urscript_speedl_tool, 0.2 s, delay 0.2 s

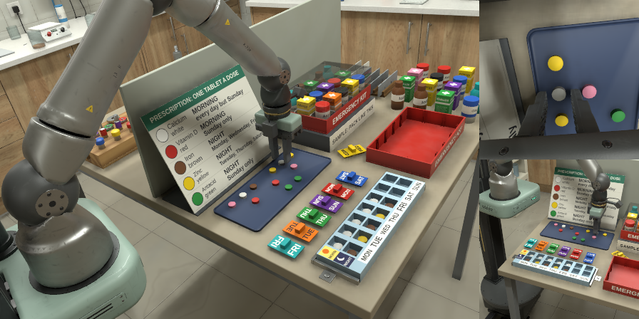R 33 561 891, 0 100 0, 76 0 -65, 28. Camera 1412, -7 53 85, 99 13 0

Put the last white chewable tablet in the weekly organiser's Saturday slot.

speedl(in_tool([0.000, -0.001, 0.004, 0.00, 0.00, 0.00]), a=5)
rq_move(191)
